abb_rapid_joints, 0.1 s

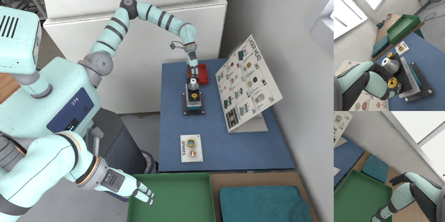R joints 118 71 -77 117 -126 99 -136, 480 -139 351, 0 0 -100, 100 0 0, 81, tips 13 -10 103, 18 89 104, 3 90 105. L joints 33 113 -45 97 -47 57 97, 420 473 173, -1 0 -100, -68 74 0, 21, tips 13 -23 104, 18 -57 105, 3 -55 105. Torso joints 226. Base. Camera 636 -160 801, -32 48 -82, 91 41 -11
T_ROB_R: MoveAbsJ [117.9,70.7,-77.4,117.2,-125.5,98.6,-135.8], vmax, fine, tool0;
T_ROB_R: g_MoveTo 80.6;
T_ROB_R: Set_thumb [12.6,-10.3,103.3];
T_ROB_R: Set_index [17.8,89.0,104.3];
T_ROB_R: Set_middle [3.4,89.6,105.3];
T_ROB_L: MoveAbsJ [32.7,112.9,-44.8,97.3,-47.4,56.6,97.2], vmax, fine, tool0;
T_ROB_L: g_MoveTo 20.7;
T_ROB_L: Set_thumb [13.4,-22.6,104.2];
T_ROB_L: Set_index [17.9,-57.2,105.0];
T_ROB_L: Set_middle [3.3,-54.6,104.8];
Set_torso [226.2];
Set_base [0.0,0.0,0.0];

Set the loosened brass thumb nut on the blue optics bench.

T_ROB_R: MoveAbsJ [117.9,70.5,-77.4,117.0,-125.6,98.7,-135.8], vmax, fine, tool0;
T_ROB_L: MoveAbsJ [33.6,111.3,-43.7,92.2,-50.3,71.2,80.3], vmax, fine, tool0;
T_ROB_L: g_MoveTo 5.8;
T_ROB_L: Set_thumb [14.4,-32.6,102.2];
T_ROB_L: Set_index [17.0,-49.2,103.0];
T_ROB_L: Set_middle [3.2,-52.6,104.7];
